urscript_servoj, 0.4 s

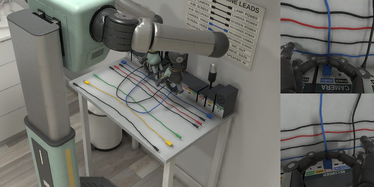R joints 76 38 -109 101 -56 -18 63, 488 -154 74, 11 11 -99, 8 99 12, 0, tips 0 -10 129, 23 78 144, 0 6 131, -23 79 145. L joints 75 4 -114 56 -63 2 51, 563 60 29, -4 2 -100, 7 100 2, 0, tips 0 10 130, 23 -78 145, 0 -6 132, -23 -77 145. Torso joints 865. Base. Camera -669 -1021 1156, 58 54 -61, 70 -72 2
servoj([1.3336, 0.6613, -1.8976, 1.7609, -0.9745, -0.3102, 1.1071]) # right
rq_move(255) # right
set_thumb([0.000, -0.010, 0.129]) # right
set_index([0.023, 0.078, 0.144]) # right
set_middle([0.000, 0.006, 0.131]) # right
set_ring([-0.023, 0.079, 0.145]) # right
servoj([1.3086, 0.0724, -1.9956, 0.9734, -1.1018, 0.0369, 0.8935]) # left
rq_move(255) # left
set_thumb([0.000, 0.010, 0.130]) # left
set_index([0.023, -0.078, 0.145]) # left
set_middle([0.000, -0.006, 0.132]) # left
set_ring([-0.023, -0.077, 0.145]) # left
set_torso([0.865])
set_base([0.000, 0.000, 0.0000])

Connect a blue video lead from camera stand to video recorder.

servoj([1.3324, 0.6586, -1.8976, 1.7530, -0.9731, -0.3061, 1.1030]) # right
set_thumb([0.000, -0.004, 0.125]) # right
set_middle([0.000, -0.004, 0.125]) # right
servoj([1.3151, 0.0627, -1.9961, 0.9425, -1.0975, 0.0460, 0.8781]) # left
rq_move(254) # left
set_thumb([0.000, -0.004, 0.121]) # left
set_middle([0.000, 0.015, 0.116]) # left
set_ring([-0.023, -0.078, 0.145]) # left
set_base([0.000, 0.000, -0.0003])
